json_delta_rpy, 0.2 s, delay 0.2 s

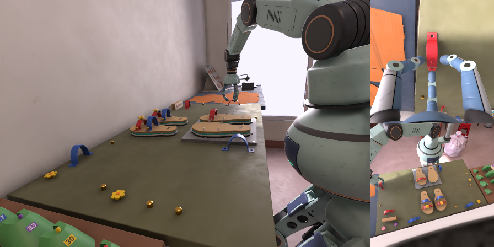R 277 -594 39, 0 0 -100, 36 93 0, 37, tips 0 -26 147, 23 14 147, -23 13 147. Base. Camera 161 571 254, 33 -90 -29, -94 -32 -8

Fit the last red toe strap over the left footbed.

{"arm": {"grip": 0.17, "middle": {"middle_x": 1.5, "middle_y": -0.1, "middle_z": -0.4}}}
